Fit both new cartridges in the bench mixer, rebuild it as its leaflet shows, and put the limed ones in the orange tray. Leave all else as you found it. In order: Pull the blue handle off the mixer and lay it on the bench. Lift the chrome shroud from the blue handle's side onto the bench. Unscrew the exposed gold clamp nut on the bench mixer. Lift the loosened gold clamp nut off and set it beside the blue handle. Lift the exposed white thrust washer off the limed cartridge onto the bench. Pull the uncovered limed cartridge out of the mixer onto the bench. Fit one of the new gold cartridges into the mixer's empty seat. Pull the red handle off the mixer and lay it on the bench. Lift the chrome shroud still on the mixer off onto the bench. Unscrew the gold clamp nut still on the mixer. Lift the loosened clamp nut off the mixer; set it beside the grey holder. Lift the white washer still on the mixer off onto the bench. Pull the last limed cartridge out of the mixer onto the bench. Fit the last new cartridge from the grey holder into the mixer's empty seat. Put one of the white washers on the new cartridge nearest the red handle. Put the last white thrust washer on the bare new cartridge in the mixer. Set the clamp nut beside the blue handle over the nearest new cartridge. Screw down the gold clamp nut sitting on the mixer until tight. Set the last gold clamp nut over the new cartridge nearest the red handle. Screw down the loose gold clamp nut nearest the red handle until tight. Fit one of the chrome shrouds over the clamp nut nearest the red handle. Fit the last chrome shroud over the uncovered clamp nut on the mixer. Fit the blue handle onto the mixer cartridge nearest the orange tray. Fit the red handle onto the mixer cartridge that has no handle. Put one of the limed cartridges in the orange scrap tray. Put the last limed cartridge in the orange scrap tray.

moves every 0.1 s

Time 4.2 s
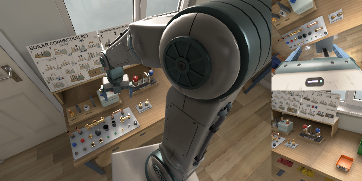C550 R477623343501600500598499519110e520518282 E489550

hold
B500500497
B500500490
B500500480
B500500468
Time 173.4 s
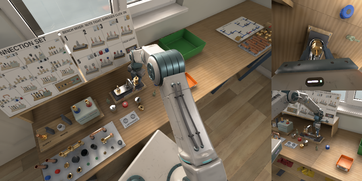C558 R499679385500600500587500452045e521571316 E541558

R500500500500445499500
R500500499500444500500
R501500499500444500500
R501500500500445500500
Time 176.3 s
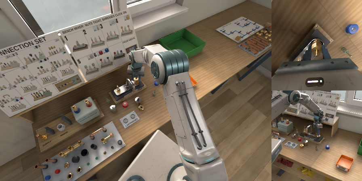C558 R499680385500600500597500475033e523571317 E541558

R500499500500555501500
R500499500500555501500
R501499500500554501500
R501499501500554501500
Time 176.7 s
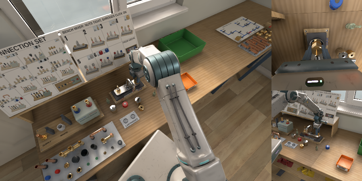C558 R499680385501600500551500414033e517572315 E541558

R501499501500548501500
R500499501500529501500
R500499501501512501500
hold
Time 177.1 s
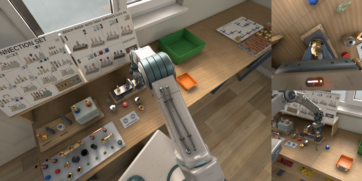C558 R499680385500600500511500401033e513572314 E541558

hold
R500499501501502500519
R500498501501500500500
R500490501501494500500
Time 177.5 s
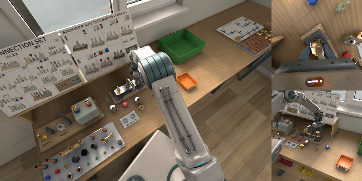C558 R499679385500600500510500400052e513572313 E541558

R500480499500486500500
R501469497500481500500
R501465495500480500500
R502463491500480500500
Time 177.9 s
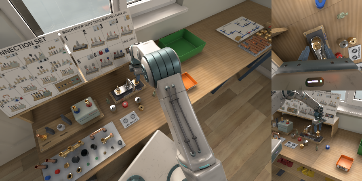C558 R499669384500600501533500405052e516565311 E541558

R503466485500480500500
R504469478500480500500
R505474472500481500500
R506480468499481500500
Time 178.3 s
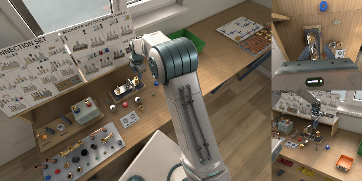C558 R501656376500600501558501418052e520552303 E541558

R507485465499481500500
R507491463500480499500
R507497462500480499500
R507503462499480500500
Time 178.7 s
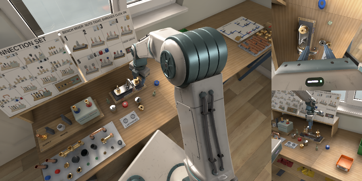C558 R503652361500600501578500438052e525540294 E541558

R507508463499481500500
R507514465500481500500
R506519467500481500500
R505525471500481500500
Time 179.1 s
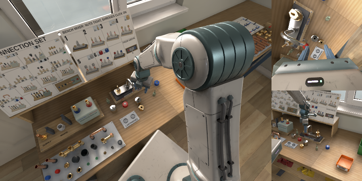C558 R506657347500600501592500462052e528536290 E541558

R505529475500480499500
R504533480500480499500
R503536485499481500500
R502538491499481500500
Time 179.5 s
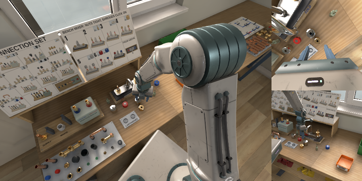C558 R508670338500600500599500489052e528539294 E541558

R501538496500480500500
R500535498501480500500
R500531499500481500500
R500522500500481500500
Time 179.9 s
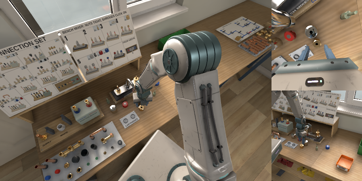C558 R508684337500600500599500514052e527548303 E541558

R500513501500481500500
R500507500500480500500
R500505499500482500500
R500503499500488500500
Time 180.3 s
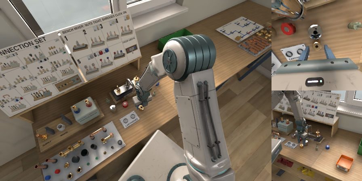C558 R508689337500600500590500543052e528552306 E541558

hold
hold
R501508500
R501517500
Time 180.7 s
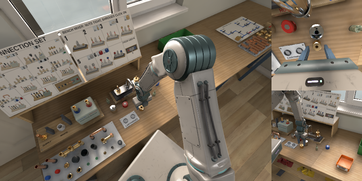C558 R508691337500600500588500547052e528552307 E541558

R501520500
R500515499
R500508499
hold
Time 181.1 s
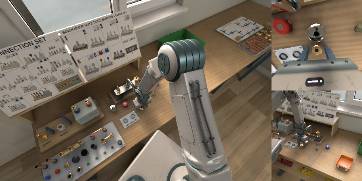C558 R508697337500600500588500547052e526557310 E541558

hold
hold
R500500500500500500460
R500500500500500500460
R500500500500500500460
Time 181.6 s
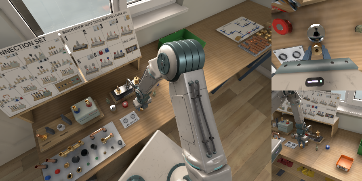C558 R508697337500600500588500547033e526557310 E541558

R500500500500500500490
R500493500500497500490
R500480500500490500490
R500464500500484500500
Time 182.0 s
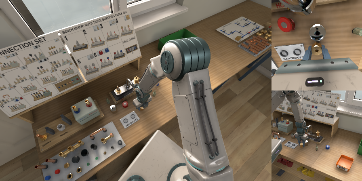C558 R508692337500600500584500555033e528555308 E541558

R500451500500483501500
R496445502500483501500
R491444506500483500500
R482448512500482500500
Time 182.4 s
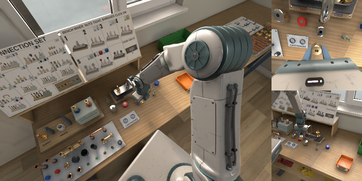C558 R506673338500600500570500571033e537542299 E541558

R475453518500482500500
R468460522500483500500
R462467525500483500500
R458475528500483500500
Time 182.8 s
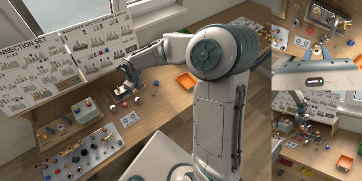C558 R492654348500600500547500588033e538539297 E541558

R456483531500483500500
R455493531500483500500
R455504530500483500500
R462518526501482500500
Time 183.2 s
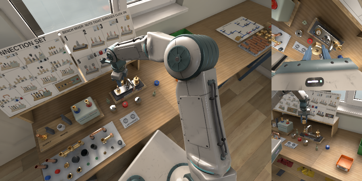C558 R474652360500600499525501597033e530550305 E541558

R472532520501483501500
R484539512501483501500
R493539505501483501500
R499530500501483500500
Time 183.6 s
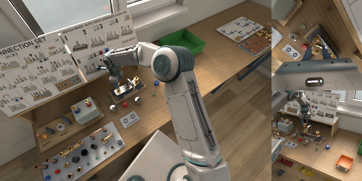C558 R468668365500600500500500600033e524564313 E541558

R501518499501483500500
R501508499500486500500
hold
hold
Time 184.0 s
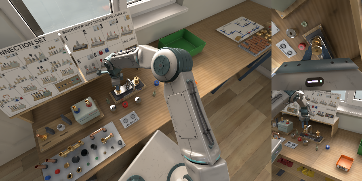C558 R468671365500600500485500599033e525567315 E541558

R500499500
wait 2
R501501499
R501502499
R501504500
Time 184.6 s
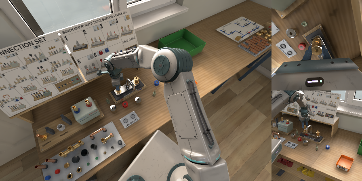C558 R468672365500600500485500599033e524567315 E541558

R500505500
R500506500
R500505500
R500505500
